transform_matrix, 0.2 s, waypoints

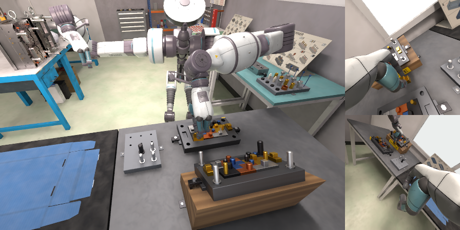R 481 -515 247, 1 0 -100, 82 57 0, 10, tips 24 37 133, 26 80 136, 9 54 93. L 856 28 141, 9 2 -100, -97 -21 -9, 0, tips 21 -43 152, 24 -75 154, 8 -50 84. Base. Camera 1270 -65 573, -77 -1 -64, 0 100 -1
right matrix: -0.570 0.821 0.006 0.481 0.821 0.570 -0.004 -0.515 -0.007 0.003 -1.000 0.247; gripper: 0.010; thumb: 0.024 0.037 0.133; index: 0.026 0.080 0.136; middle: 0.009 0.054 0.093
left matrix: 0.213 -0.973 0.087 0.856 -0.977 -0.212 0.017 0.028 0.002 -0.088 -0.996 0.141; gripper: 0.000; thumb: 0.021 -0.043 0.152; index: 0.024 -0.075 0.154; middle: 0.008 -0.050 0.084
base: 0.000 0.000 0.000

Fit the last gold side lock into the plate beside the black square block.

right matrix: -0.570 0.821 0.006 0.481 0.821 0.570 -0.003 -0.515 -0.006 0.003 -1.000 0.247; index: 0.026 0.079 0.136; middle: 0.009 0.054 0.092
left matrix: 0.371 -0.925 0.076 0.848 -0.928 -0.369 0.041 0.023 -0.010 -0.086 -0.996 0.141; thumb: 0.022 -0.056 0.148; index: 0.026 -0.062 0.150
